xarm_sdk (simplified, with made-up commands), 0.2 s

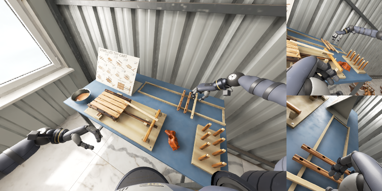R 523 -430 90, 0 0 -100, 65 76 0, 21, tips 14 29 124, 23 64 125, 6 65 125, -10 40 66, -22 39 59. L 296 195 114, -59 -73 -33, -73 66 -16, 20, tips 15 -29 124, 21 -64 126, 4 -64 125, -12 -65 122, -28 -67 110. Base. Camera 129 -10 580, 68 -8 -73, -11 -99 0
right.set_servo_cartesian([522.8, -430.2, 89.7, 179.9, -0.3, 139.2])
right.set_gripper_position(184)
right.move_thumb(14.4, 28.7, 124.2)
right.move_index(23.4, 64.4, 125.0)
right.move_middle(5.8, 64.5, 125.0)
right.move_ring(-9.7, 40.4, 65.8)
right.move_little(-21.7, 39.4, 59.3)
left.set_servo_cartesian([295.6, 194.9, 114.3, -154.4, -68.7, -156.2])
left.set_gripper_position(175)
left.move_thumb(14.8, -29.5, 124.3)
left.move_index(21.1, -64.3, 125.5)
left.move_middle(3.8, -64.3, 125.4)
left.move_ring(-12.2, -64.8, 121.7)
left.move_little(-28.0, -67.1, 109.5)
base.move(0.0, 0.0, 0.0)

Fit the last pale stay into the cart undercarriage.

right.set_servo_cartesian([524.0, -439.5, 63.5, 179.7, 0.2, 144.2])
right.set_gripper_position(182)
right.move_thumb(15.4, 28.7, 124.2)
right.move_index(23.4, 63.6, 125.1)
right.move_middle(5.8, 64.6, 125.0)
right.move_ring(-9.7, 39.8, 65.6)
right.move_little(-21.5, 39.7, 59.1)
left.set_servo_cartesian([295.8, 195.2, 114.2, -154.4, -68.7, -156.2])
left.set_gripper_position(178)
left.move_thumb(14.6, -28.8, 124.8)
left.move_index(21.1, -64.0, 125.8)
left.move_middle(3.8, -64.3, 125.7)
left.move_little(-27.9, -67.0, 109.5)
